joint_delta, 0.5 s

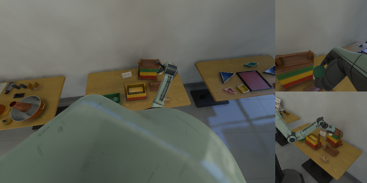R joints -20 17 106 7 -79 30, 642 278 1063, 1 44 -90, 100 0 1, 29, tips 19 23 149, 19 88 150, 8 54 75, -14 52 67. Torso joints 768. Head 43 63. Camera 77 44 1728, 34 31 -89, 68 -73 0

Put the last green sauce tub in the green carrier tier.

R414388665474446543485t501514498i502486498m500499501r500500500
